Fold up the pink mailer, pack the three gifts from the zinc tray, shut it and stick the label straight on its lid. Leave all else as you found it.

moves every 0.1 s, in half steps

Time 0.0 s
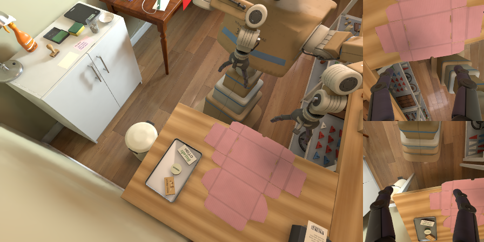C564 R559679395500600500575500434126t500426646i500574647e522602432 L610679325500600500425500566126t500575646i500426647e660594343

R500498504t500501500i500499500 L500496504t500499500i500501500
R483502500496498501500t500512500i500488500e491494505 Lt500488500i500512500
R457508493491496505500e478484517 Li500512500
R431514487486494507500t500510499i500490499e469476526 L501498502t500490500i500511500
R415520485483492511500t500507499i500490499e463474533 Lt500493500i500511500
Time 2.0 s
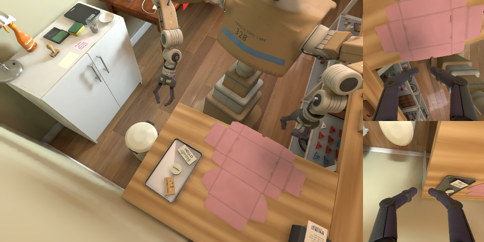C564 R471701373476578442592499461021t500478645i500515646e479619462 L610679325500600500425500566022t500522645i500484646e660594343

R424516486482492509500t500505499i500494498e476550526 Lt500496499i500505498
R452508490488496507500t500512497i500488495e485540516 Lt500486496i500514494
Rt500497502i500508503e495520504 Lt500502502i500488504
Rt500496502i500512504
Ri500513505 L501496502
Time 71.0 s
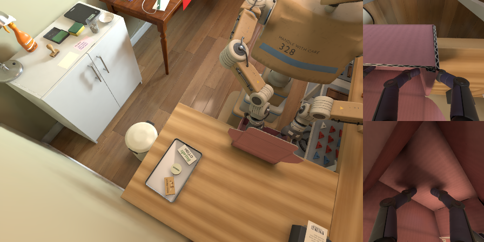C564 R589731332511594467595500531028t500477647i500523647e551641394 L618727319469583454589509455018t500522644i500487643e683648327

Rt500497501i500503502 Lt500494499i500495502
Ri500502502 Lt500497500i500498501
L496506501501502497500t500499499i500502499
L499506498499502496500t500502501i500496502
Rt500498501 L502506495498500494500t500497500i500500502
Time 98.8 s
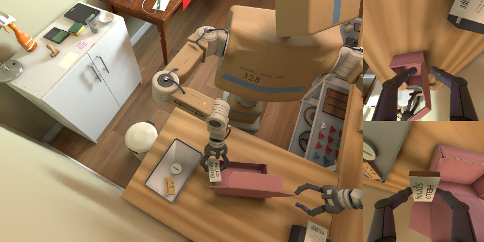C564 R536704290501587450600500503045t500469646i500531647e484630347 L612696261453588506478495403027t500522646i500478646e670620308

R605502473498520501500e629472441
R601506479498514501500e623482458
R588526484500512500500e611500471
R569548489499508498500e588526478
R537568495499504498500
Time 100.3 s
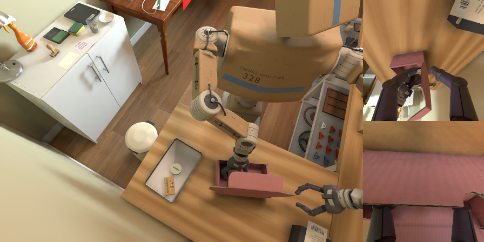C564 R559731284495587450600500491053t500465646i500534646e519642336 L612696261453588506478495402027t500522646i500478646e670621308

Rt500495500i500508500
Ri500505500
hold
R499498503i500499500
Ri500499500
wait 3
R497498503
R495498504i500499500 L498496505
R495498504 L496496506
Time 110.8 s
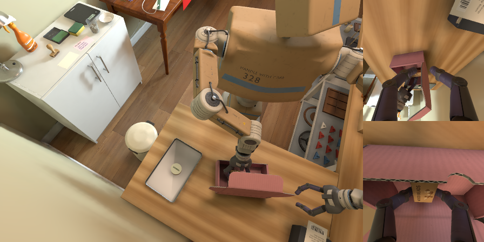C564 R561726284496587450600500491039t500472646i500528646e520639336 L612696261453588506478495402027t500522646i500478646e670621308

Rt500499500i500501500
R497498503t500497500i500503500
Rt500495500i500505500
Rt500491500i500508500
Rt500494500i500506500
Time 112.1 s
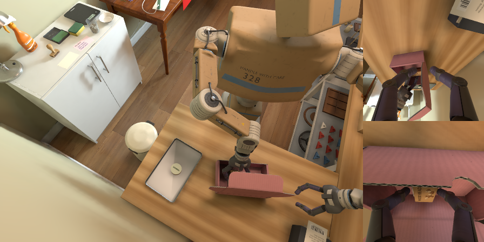C564 R560727284496587450600500491057t500463646i500537647e519639336 L612696261453588506478495403027t500522646i500478646e670621308

hold
R499470503
R499440503
R497418503
R493408505t500494500i500506500
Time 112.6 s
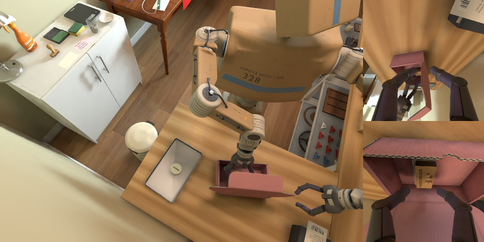C564 R560714284496586450600500491057t500463646i500537647e517633336 L612696261453588506478495403027t500522646i500478646e670621308

R471420509
R442440517t500495500
R419466522i500503500e428470519
R407484524 L497496503
R401494527500502500500
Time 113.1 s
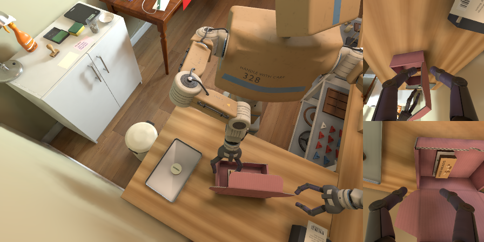C564 R544703288496586450600499491069t500457646i500543647e501623340 L612696261453588506478495402027t500522646i500478646e670621308

R401496527
R402498524500504500500
R403498519
R401500516501506502500
R402502513501510502500e438508551
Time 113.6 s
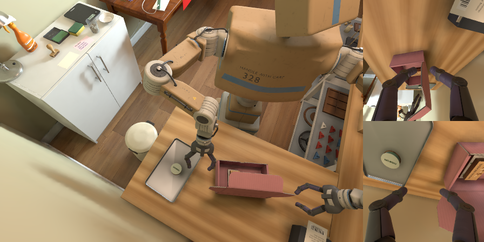C564 R514703294494586450599500487069t500457646i500543647e477624353 L612695261453588506478495403027t500522646i500478646e670621308

R404506511500510500500e444510551
R407512509500510500500e451514551
R416534510500510500500e462524540
R431556509500508500500e471538530
R451558506
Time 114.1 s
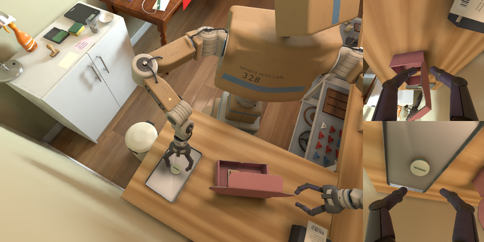C564 R492713296490587451598499479069t500457646i500543647e465629366 L612695261453588506478495402027t500522646i500478646e670621308

R469550503499502503500
R484528504499502503500
hold
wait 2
L501498504
hold
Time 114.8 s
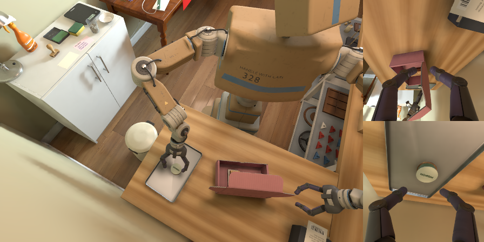C564 R488718296489586451598500478069t500457646i500543647e463634367 L612695261453588506478495403027t500522646i500478646e670621308

R504496500
L503498503
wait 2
L501498504
hold
R504508505
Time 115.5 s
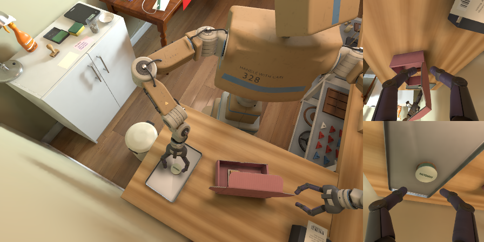C564 R489718296489586451598500478069t500457646i500543647e463634367 L612696261453588506478495403027t500522646i500478646e670621308

R508524510
R511536511501500497500
R508542510
R505538507500500500500
R503530503
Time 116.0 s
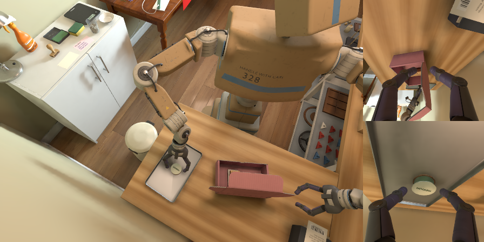C564 R490727297490587452598499478069t500457646i500543647e464640366 L612696261453588506478495402027t500522646i500478646e670621308

R501518502
R501506504
R501500504
hold
Rt500505500i500495500
hold
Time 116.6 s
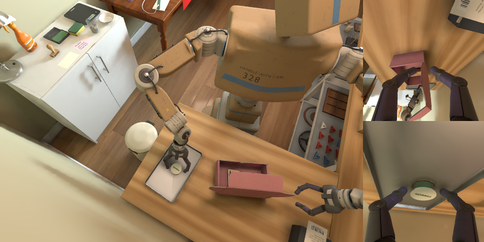C564 R491731297489587451598499478069t500457646i500543646e464641366 L612696261453588506478495403027t500522646i500478646e670621308

Rt500505500
Rt500505500i500495500
Rt500505500i500495500
Rt500505500i500495500
Rt500505500i500495500
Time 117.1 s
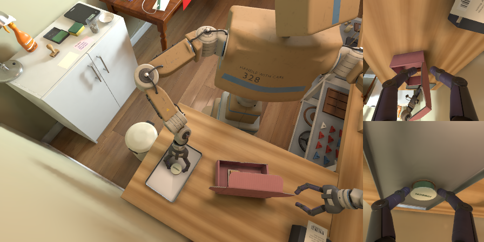C564 R491731297489587451598500478058t500462646i500537646e464641366 L612696261453588506478495403027t500522646i500478646e670621308

Rt500505500i500495500
Rt500505500i500495500
Rt500505500i500495500
Rt500505500i500495500
Rt500505500i500495500
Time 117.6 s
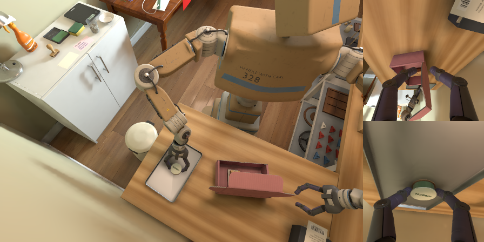C564 R490730297489587451598500478047t500467646i500531646e464641366 L612696261453588506478495403027t500522646i500478646e670621308

Rt500505500i500495500
Rt500501500i500499500
Rt500505499i500493499
Rt500510498i500486497
Rt500512497i500483496
hold
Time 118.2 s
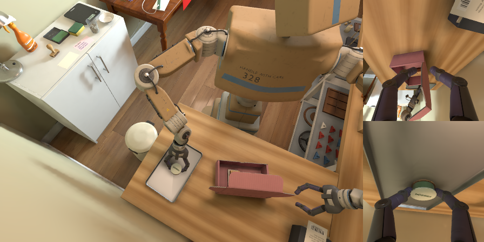C564 R491731297489587451598500478043t500470646i500529646e464641366 L612696261453588506478495403027t500522646i500478646e670621308

Rt500512497i500483495
hold
R499490503
R501470502
R501450502e500472500
R501442504e498466501
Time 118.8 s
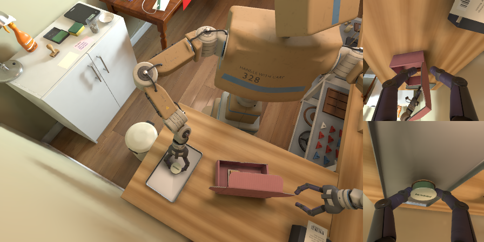C564 R491725297489587451598499478042t500470646i500529646e464638367 L612696261453588506478496402027t500522646i500478646e670621308

R501454502e499472498
R501478502e503488497
hold
hold
R503496501
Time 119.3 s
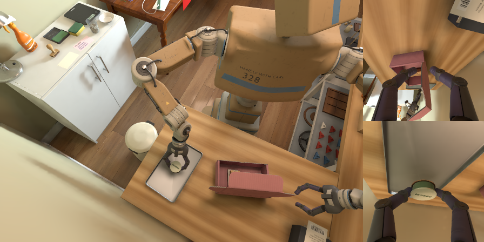C564 R490720298489587451598500478042t500470646i500529646e463634367 L612696261453588506478496402027t500522646i500478646e670621308

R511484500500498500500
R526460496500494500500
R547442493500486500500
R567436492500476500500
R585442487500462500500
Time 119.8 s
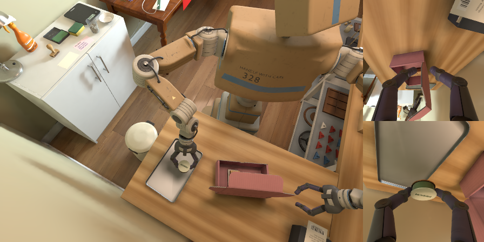C564 R502708296496587450600499492042t500470646i500529646e466629364 L612696261453588506478495403027t500522646i500478646e670621308

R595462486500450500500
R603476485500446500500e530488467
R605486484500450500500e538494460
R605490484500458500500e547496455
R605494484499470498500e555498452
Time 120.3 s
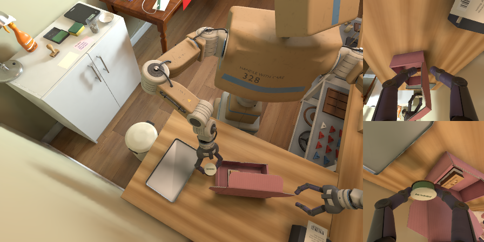C564 R531703291518587454593500536036t500473645i500526645e475626355 L612696261453588506478495402027t500522646i500478646e670621308

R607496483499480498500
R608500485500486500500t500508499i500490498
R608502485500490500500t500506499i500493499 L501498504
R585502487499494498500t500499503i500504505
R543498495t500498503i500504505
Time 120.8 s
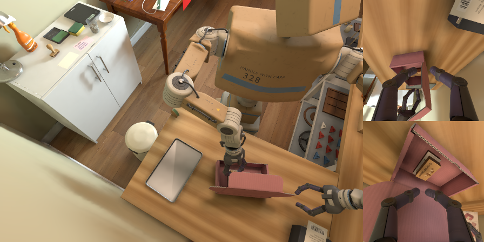C564 R557704286523587456589499545013t500483645i500513644e494626342 L612696261453588506478496403027t500522646i500478646e670621308

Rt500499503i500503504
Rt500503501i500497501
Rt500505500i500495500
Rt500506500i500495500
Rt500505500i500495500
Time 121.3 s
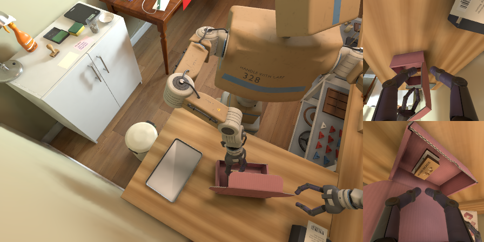C564 R557704286523587456589499545005t500488646i500510647e495626342 L612696261453588506478495402027t500522646i500478646e670621308

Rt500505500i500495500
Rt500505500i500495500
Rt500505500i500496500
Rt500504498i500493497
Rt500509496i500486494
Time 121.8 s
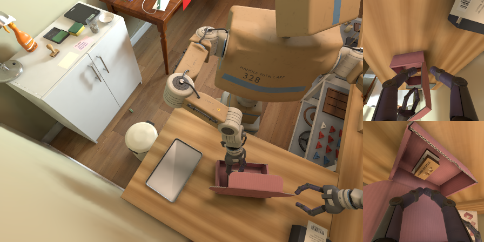C564 R557704286523587456589499545000t500493646i500506647e495626342 L612696261453588506478495403027t500522646i500478646e670621308

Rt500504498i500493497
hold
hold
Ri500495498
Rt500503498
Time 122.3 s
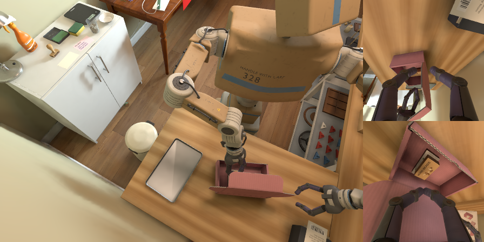C564 R557704286523587456589499545000t500493646i500506647e495626342 L612696261453588506478495403027t500522646i500478646e670621308

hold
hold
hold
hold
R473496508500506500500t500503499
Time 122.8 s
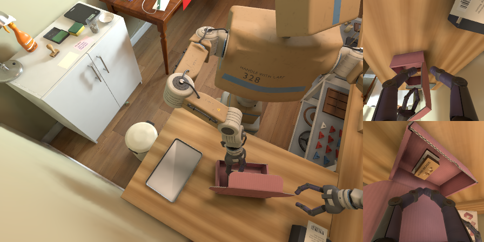C564 R557704287523587456589499545000t500493646i500506647e495626342 L612696261453588506478495403027t500522646i500478646e670621308

R445494514500514500500t500496500i500503499
R422494521500520500500t500479502i500521502
R408496524500524500500t500468501i500536501
R404496523500526500500t500469500i500534500
R401498522501526502500t500482498e448494539
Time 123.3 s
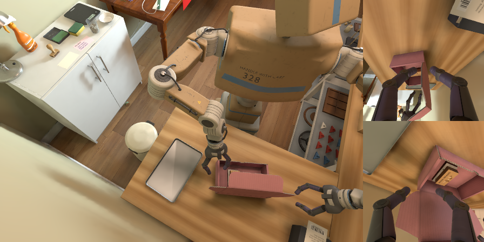C564 R533703291513587452597499525062t500459647i500538648e481626350 L612696261453588506478495403027t500522646i500478646e670621308

R403502519501526502500
R402506518500530500500i500503499
R406510516500532500500
R405512514501530502500t500501500
R404514512501532502500
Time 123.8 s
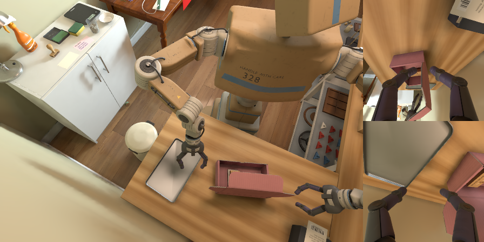C564 R506706295499587450600499497071t500456646i500543647e468628362 L612696261453588506478495403027t500522646i500478646e670621308

R408516511501532502500e476508528
R419514511499528503500e481506524
R437508509498522501500
R463504505
R490498502500504500500
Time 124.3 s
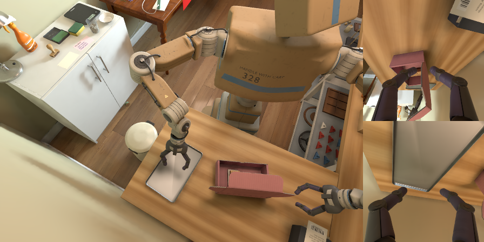C564 R489710297490587451598499478070t500457646i500543647e462630369 L612696261453588506478495402027t500522646i500478646e670621308

hold
hold
R512492527507506497500
R520488554515512494500
R527482571521518492500
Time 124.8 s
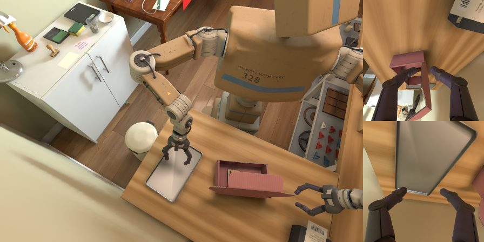C564 R492708304489590458596498472070t500457646i500543647e463628369 L612696261453588506478496403027t500522646i500478646e670621308

R530482581524520491500e515462488
R532482586526520490500e516446492
R532482586528520489500e519446493
R532482586528522489500e516448498
R530482587528522489500e513460501
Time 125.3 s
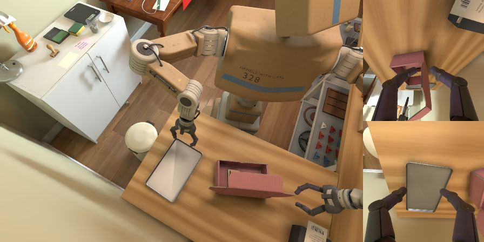C564 R500704327492598482589498454070t500457646i500544647e466616368 L612696261453588506478496403027t500522646i500478646e670621308

R527484577524518491500
R523486562521514492500e505482502
R514492537513508495500e506486500
hold
hold
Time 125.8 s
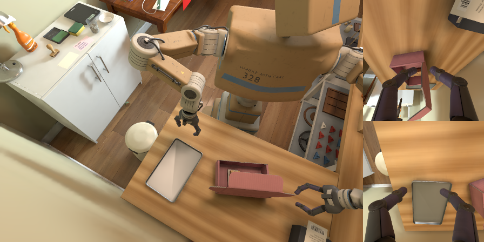C564 R504703338496600494584500446070t500457646i500544647e467611370 L612696261453588506478496403027t500522646i500478646e670621308

R501496502
B499500500
B492500500
B480500500
B466500500
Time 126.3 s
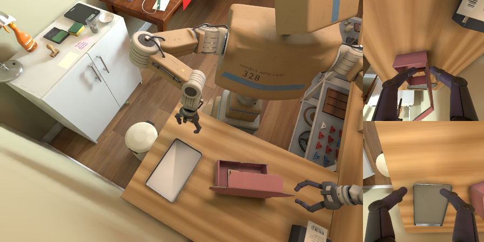C564 R505703343496600494584501446070t500457646i500544647e467611374 L613696266453588507478496403027t500522646i500478646e671621312

B454500501
B446500501
B441500501
B441500501
B445500500
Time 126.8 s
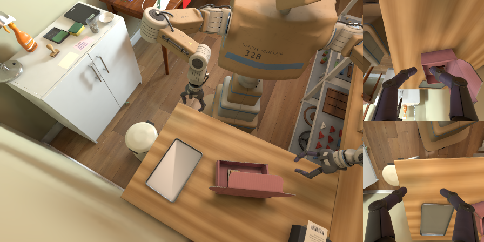C564 R512702373496600494585500447070t500457646i500544647e474611401 L620695296453588506479495402027t500522646i500478646e677621341

B453500500
B463500501
B477500501
hold
hold
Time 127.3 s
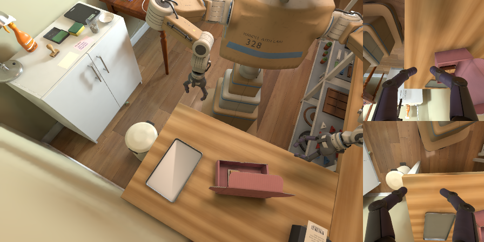C564 R515703386496600494585500447070t500457646i500544647e477611417 L623696309453588506479495402027t500522646i500478646e680621357

hold
hold
hold
hold
hold
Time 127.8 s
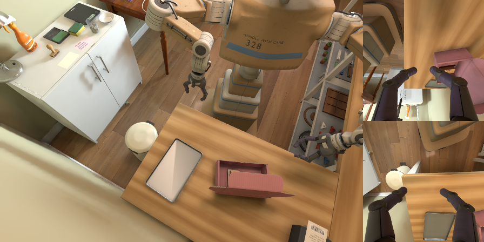C564 R515702386496600494585500447070t500457646i500544647e477611417 L623696309453588506479495402027t500522646i500478646e681621357

R497498503i500499500 L507500506500498500500
R477502517498504501500 L531506525501486497500
R453504535498510501500t500501500 L559514544504474494500
R433506549497514503500t500505500i500494500 L576516555504466494500
R418510554497516503500t500501500i500499500 L581520557504464492500
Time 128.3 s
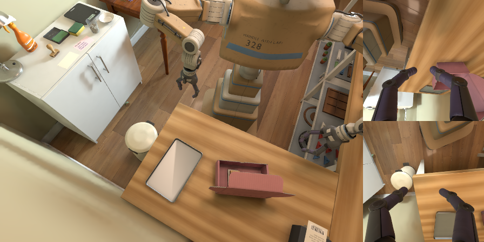C564 R503704393494600493580500440065t500459646i500541647e470615427 L636699318456590498500498400027t500522646i500478646e698622361

R414512556497516503500t500504500i500494500 L579522556505464492500
R416514555497516503500t500499500i500501500 L577522557508464493500
R417520557496520506500i500501500 L579522558508464493500
R424530559496524508500t500499500i500501500e487544586 L579520556505466492500
R435546561497530510500e495542572 L581520555505464492500
